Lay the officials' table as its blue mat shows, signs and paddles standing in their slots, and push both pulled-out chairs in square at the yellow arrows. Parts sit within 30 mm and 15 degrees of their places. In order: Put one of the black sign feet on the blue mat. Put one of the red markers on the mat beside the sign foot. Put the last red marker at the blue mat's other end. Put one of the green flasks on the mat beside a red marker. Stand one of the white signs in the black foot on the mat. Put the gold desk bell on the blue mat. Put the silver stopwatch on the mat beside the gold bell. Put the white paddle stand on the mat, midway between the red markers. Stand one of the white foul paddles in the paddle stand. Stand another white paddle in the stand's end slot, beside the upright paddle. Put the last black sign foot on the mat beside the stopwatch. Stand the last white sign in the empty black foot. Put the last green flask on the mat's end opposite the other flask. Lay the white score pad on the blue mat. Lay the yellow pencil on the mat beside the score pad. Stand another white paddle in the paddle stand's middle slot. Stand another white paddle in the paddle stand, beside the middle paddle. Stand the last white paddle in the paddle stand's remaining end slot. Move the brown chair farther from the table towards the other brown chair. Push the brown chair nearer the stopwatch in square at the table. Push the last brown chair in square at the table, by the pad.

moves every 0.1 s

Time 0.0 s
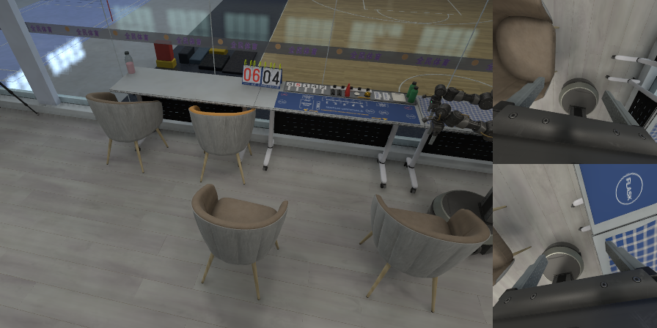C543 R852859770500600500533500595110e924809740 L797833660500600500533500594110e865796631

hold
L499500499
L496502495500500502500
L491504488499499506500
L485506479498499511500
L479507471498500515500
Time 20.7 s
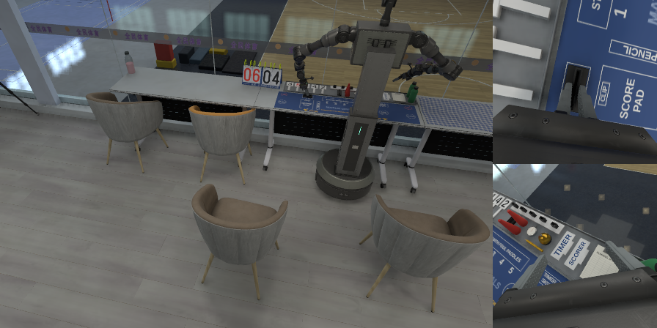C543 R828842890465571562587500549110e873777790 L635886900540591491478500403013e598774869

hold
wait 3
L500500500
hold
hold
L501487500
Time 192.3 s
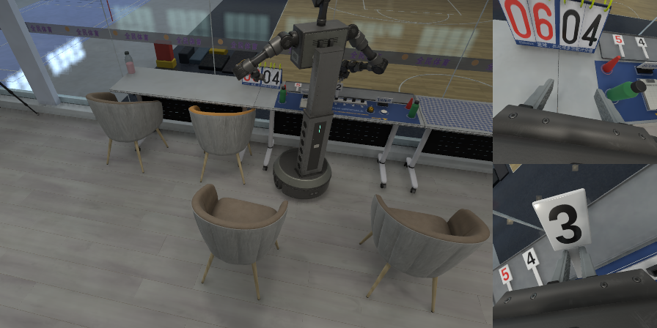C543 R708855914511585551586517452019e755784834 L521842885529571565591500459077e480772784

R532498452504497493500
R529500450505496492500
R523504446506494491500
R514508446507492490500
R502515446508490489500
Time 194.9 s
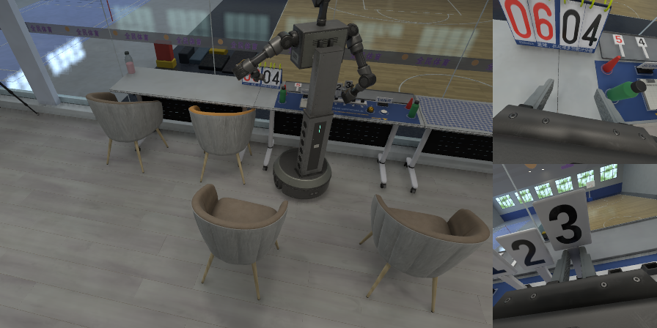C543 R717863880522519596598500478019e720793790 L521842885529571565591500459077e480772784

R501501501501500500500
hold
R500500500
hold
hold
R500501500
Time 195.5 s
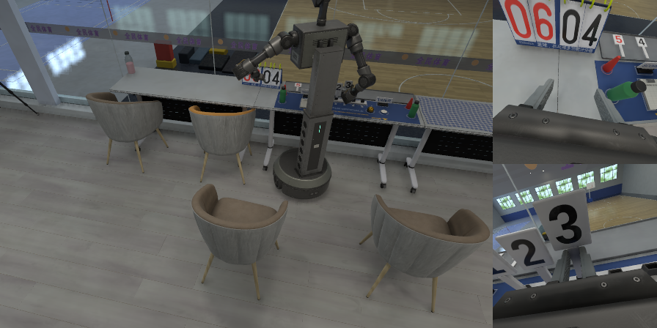C543 R717863880521519596598500478019e719794790 L521842885529571565591500459077e480772784

R500504500
R501506500
R500506500
R500506500
R500506500
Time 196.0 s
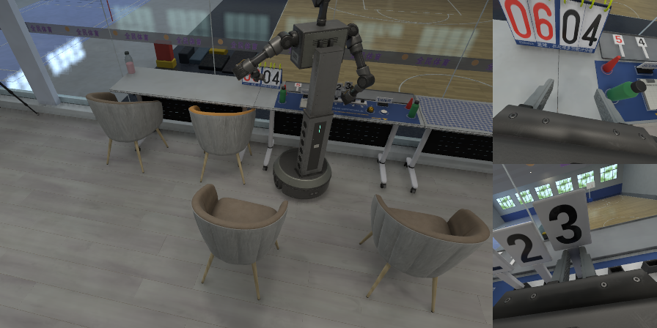C543 R717866880521519596598500478019e718795791 L521842884529571565591500459077e480772784

R500506501
R500506500
R500506500
R500506500
R500506501
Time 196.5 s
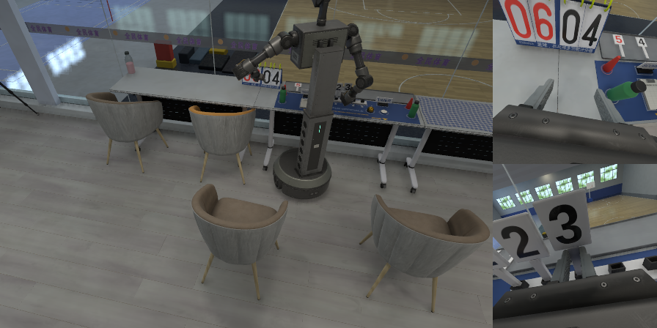C543 R717869880521519596598500478019e716797793 L521842885529571565591500459077e480772784

R500506500
R501505500
hold
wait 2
R500500500500500500523
hold
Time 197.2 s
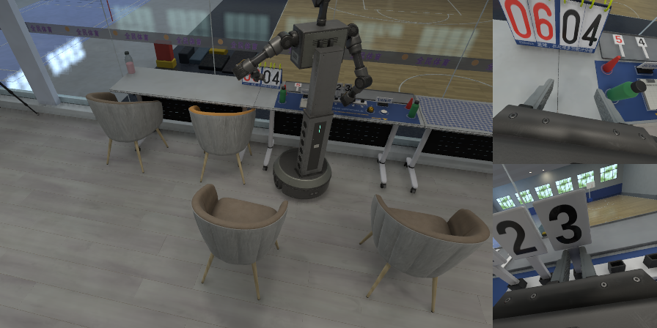C543 R717870880521519596598500478019e714798793 L521842885529571565591500459077e480772784

hold
hold
hold
hold
R499498499e503500501
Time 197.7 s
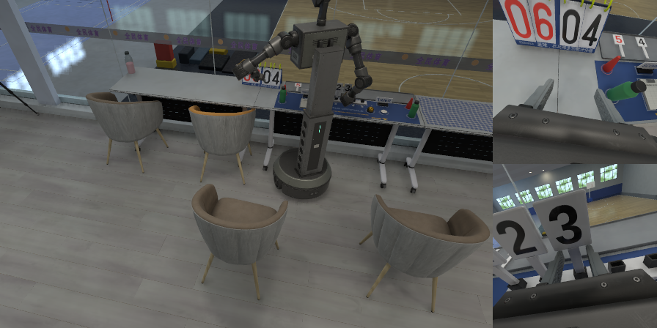C543 R717870880521519596598500478042e714798793 L521842885529571565591500459077e480772784

R494493492500500501500
R487485484
R477472482500499502503
R469461488500499503500
R465455499499498504500
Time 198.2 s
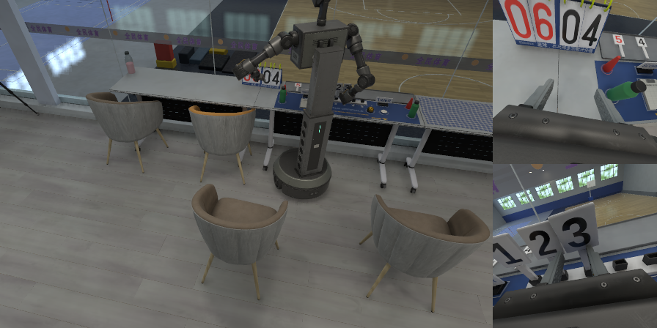C543 R709860874520520596598502479045e717792786 L521841884529571565591500459077e480772784

R464455509499498504500
R464457518498498504500
R463460524496498505500
R463465530494496505500e506504509
R463471534491495506500e503511516
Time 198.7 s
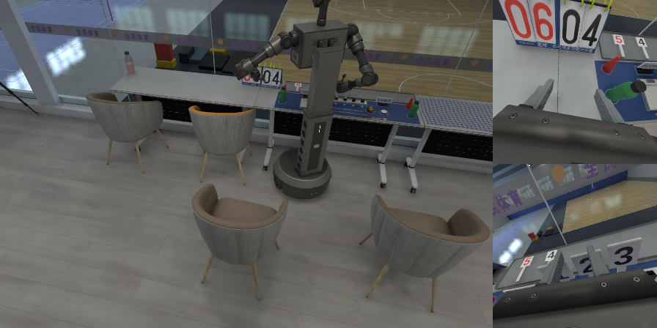C543 R691840883516528595598509481045e721788784 L521842885529571565591500459077e480772784

R463482540488494507500e498520524
R464493544485494507500e492527531
R467506544483493506500
R470514543482492506500
R473521540481492505500
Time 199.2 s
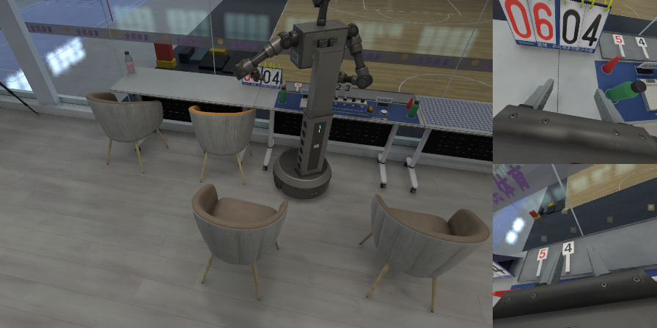C543 R674839903502551586598516489045e718801800 L521842885529571565591500459077e480772784

R474524539481492504500
R473527538481492504500
R474527535481492503500
R478524530482493502500
R481521525484494501500e514501557
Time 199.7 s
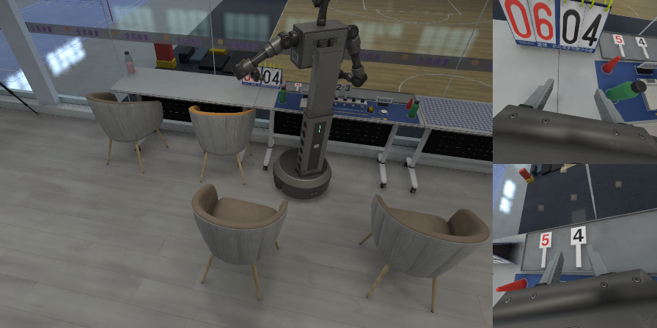C543 R662851921488574566598519496045e718810829 L521842885529571564591500459077e480772784

R483520522485495500500
R485520520485496499500e474511524
R486520518484497499500e440520505
R487521515482498499500e417522501
R489521513480499498500e415515512
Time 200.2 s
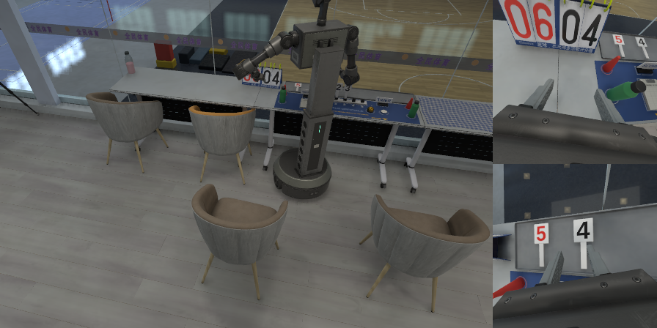C543 R656859931486587547599517497045e702815841 L522841885529571564591500459077e480772784

R492520510479501497500e428507525
R496519509479502496500
R501517508480503496500
R503515506480504496500
R505513504480505496500
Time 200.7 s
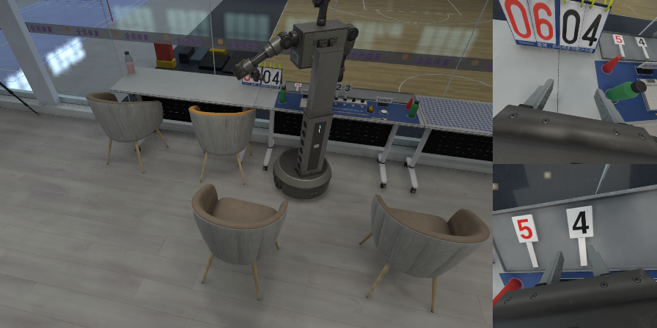C543 R654869936492599512599509489045e676816856 L521842885529571565591500459077e480772784

R505512502480506497500
R506510501483506497500
R505507500487505498500
R504504500492504498500
R503502500496502499500
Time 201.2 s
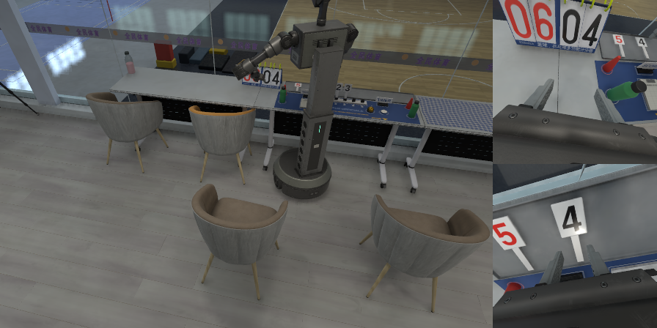C543 R656874936496599486598501479045e671812869 L521842885529571564591500459077e480772784

hold
hold
hold
R500508498496500501500
R499517497493500501500
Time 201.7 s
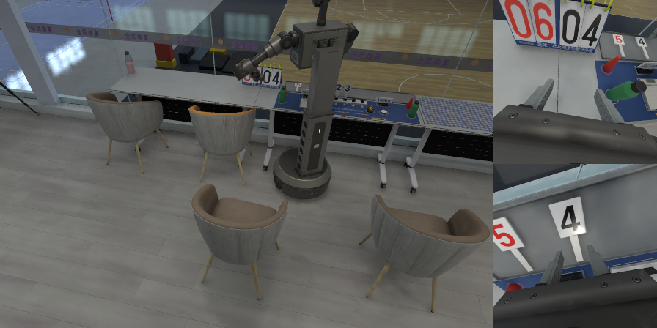C543 R656875936496599484598500478045e671812871 L521842884529571565591500459077e480772784

R499528496490500502500
R499534496490499502500
R499533496493499502500
R500525498497500501500
R500514500
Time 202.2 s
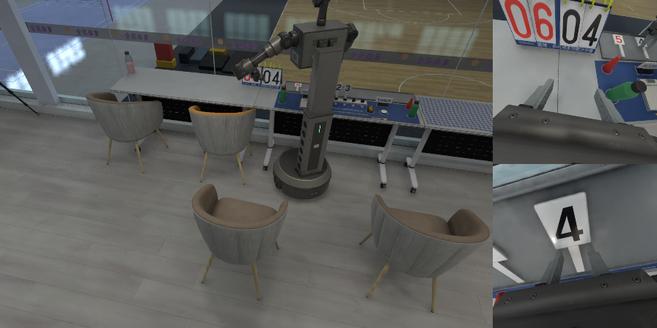C543 R655889935494595471598500479045e674808881 L521842885529571564591500459077e480772784

R500505500
hold
hold
hold
R500500500500500500463
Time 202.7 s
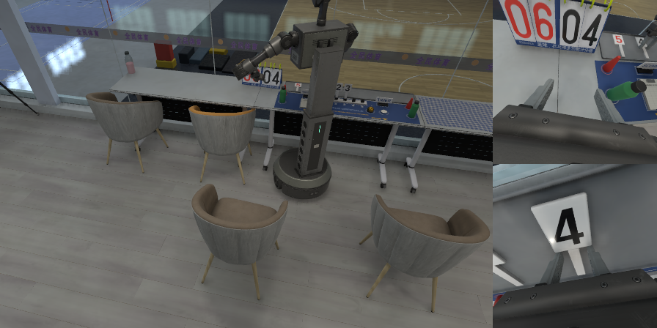C543 R655891935494595471598500479045e674808882 L521842885529571565591500459077e480772784

hold
hold
hold
hold
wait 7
R500499500
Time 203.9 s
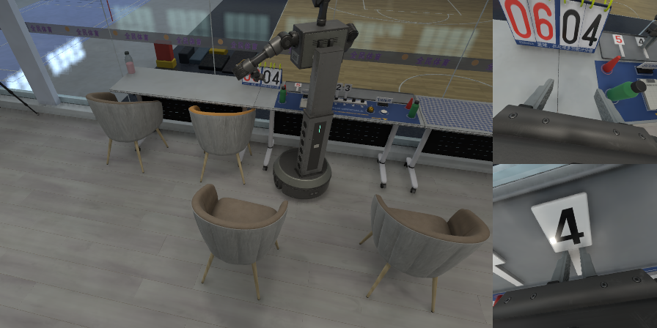C543 R655891935494596471598500479019e674808882 L521842885529571565591500459077e480772784

R500494501502500499500
R501488501505500499500
R501485502509500498500
R501485502513500497500
R500485503515500497500
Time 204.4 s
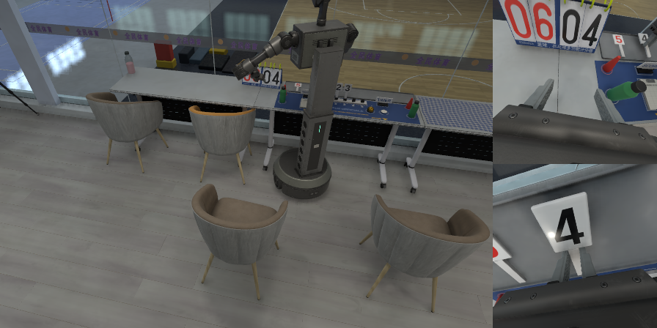C543 R656886935496598479598500479019e674811874 L521842885529571564591500459077e480772784

R501485503515500497500
R501488503512500498500
R500492502509500498500
R500496502505500499500
R500498501
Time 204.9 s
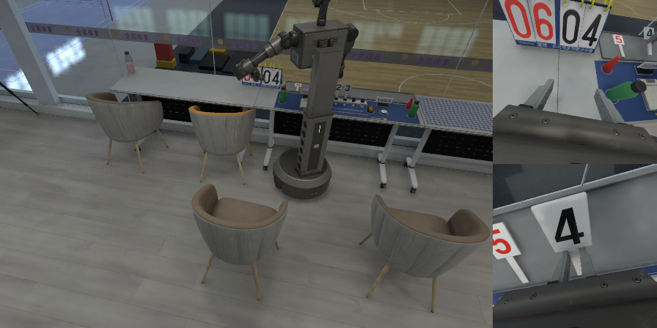C543 R656880937500600500598500479019e680814865 L521842885529571565591500459077e480772784

hold
hold
R510493497504503500500
R522486494507506500500
R536478489511510499500
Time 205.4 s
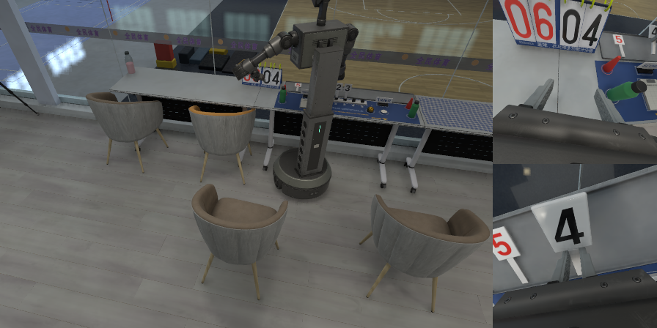C543 R661877935500600507596501474019e682816860 L521842885529571564591500459077e480772784

R545473486514512498500
R551471484515512496500
R552472483515511495500
R552474482514510494500
R554475480513509494500
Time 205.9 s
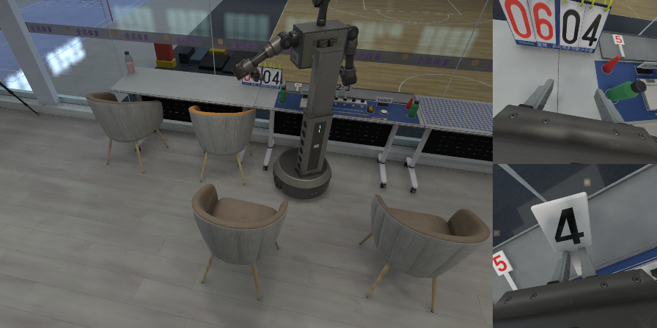C543 R685863927511595529590503456019e702816840 L521842885529571565591500459077e480772784

R554478478511506493500
R554480476510504492500
R552484475509502491500
R549487475508500492500e599433512
R549490473506497492500e591423527
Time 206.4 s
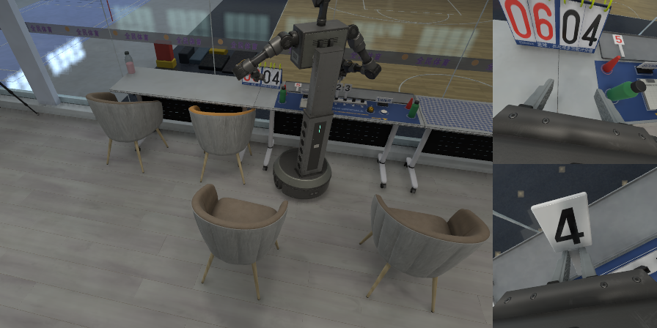C543 R710855915524587543588499453019e743795834 L521841884529571565591500459077e480772784

R549492471505495493500e572422537
R553492469505494493500e555428532
R553492467505493493500e536443512
R549494465505492495500e524455495
R544498462506491496500e517465486
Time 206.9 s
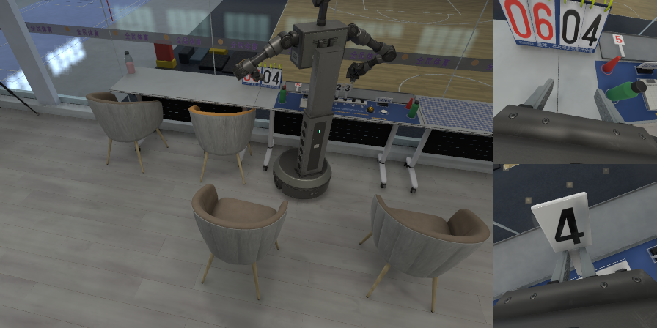C543 R732851901527581552592494462019e769763843 L521842885529571565591500459077e480772784

R532506456507491498500
R518512450508491499500
R502518447508492501500
R490521448508493502500
R483520457507495502500
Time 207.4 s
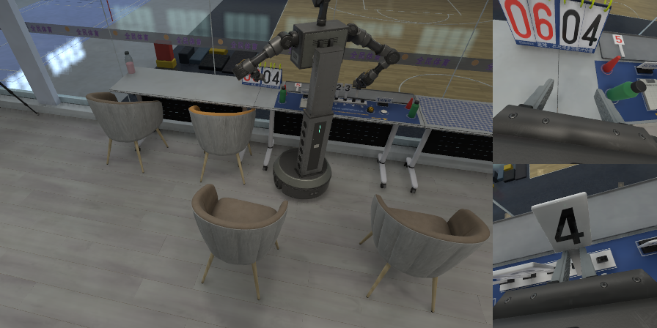C543 R738859875518573566597498476019e768761825 L521841884529571565591500459077e480772784

R483516468506496501500
R489510482503498501500
R495505492
R499502498
hold
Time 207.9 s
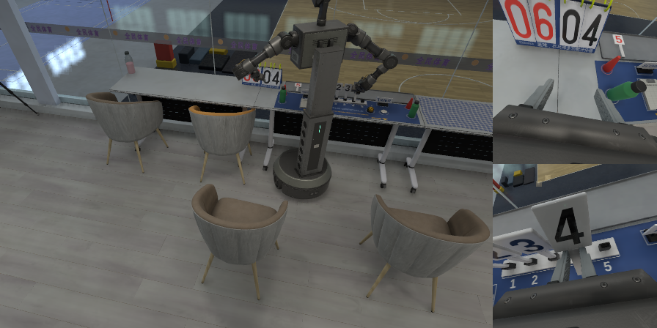C543 R734862868515571569598500478019e763767815 L521842885529571565591500459077e480772784

hold
hold
R500500502504500499500
R501500505508500498500
R501499507512500498500
